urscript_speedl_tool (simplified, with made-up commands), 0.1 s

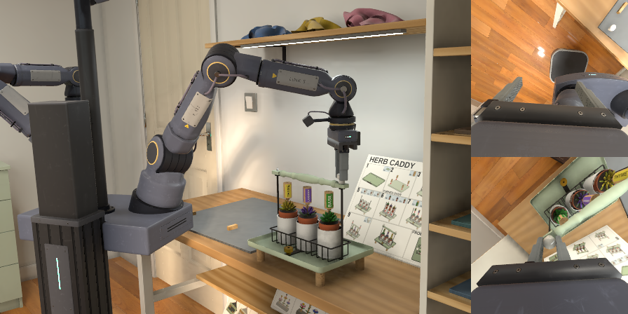R 266 281 1314, -1 100 0, -9 0 100, 24. L -572 226 1833, 0 100 0, 92 0 -39, 110. Base. Camera 564, -1 17 99, 100 4 0

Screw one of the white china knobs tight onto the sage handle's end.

right: speedl(in_tool([0.000, 0.000, 0.000, 0.00, 0.01, -0.04]), a=5)
right: rq_move(173)
left: speedl(in_tool([0.000, 0.000, 0.000, 0.00, 0.00, 0.00]), a=5)
left: rq_move(0)
set_base([0.000, 0.000, 0.00])
